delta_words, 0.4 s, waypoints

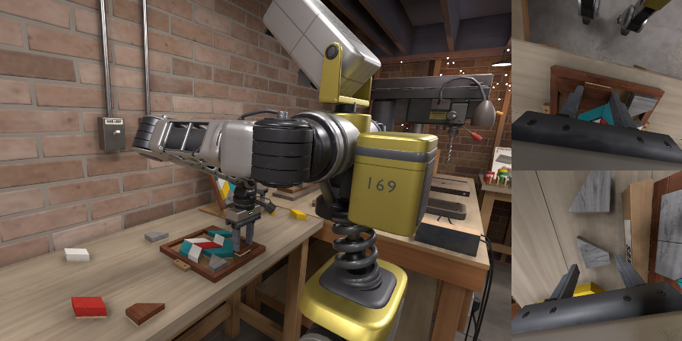R 9 392 1105, 1 100 0, -84 0 54, 67. L -23 386 750, 0 100 0, -61 0 -79, 49. Base. Camera 439, 1 20 98, 100 -4 0

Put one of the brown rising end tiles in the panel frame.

R down 12 tipaway 0 L left 4 down 10 away 3 tipaway 0 close 5 B500500500
